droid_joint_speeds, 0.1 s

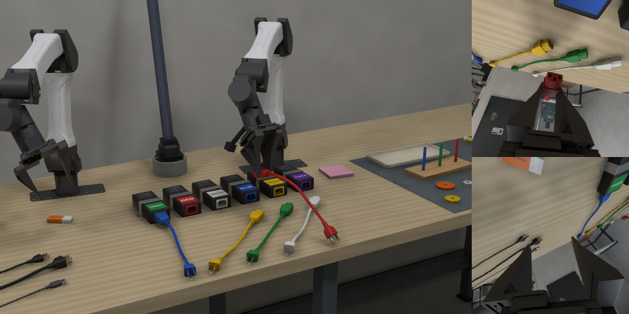R joints -24 -10 117 54 58 -25, 332 -342 122, 47 36 -80, -18 93 32, 75. L joints 34 -8 120 33 117 37, 369 155 112, 67 10 -74, -18 98 -4, 27. Camera 1884 -394 719, -90 28 -33, 31 95 -1

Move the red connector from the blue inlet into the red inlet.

[0.00, 0.00, 0.00, 0.00, 0.00, 0.00, 0.00, 0.37, -0.01, -0.68, 0.48, 0.41, 0.03, 0.78]
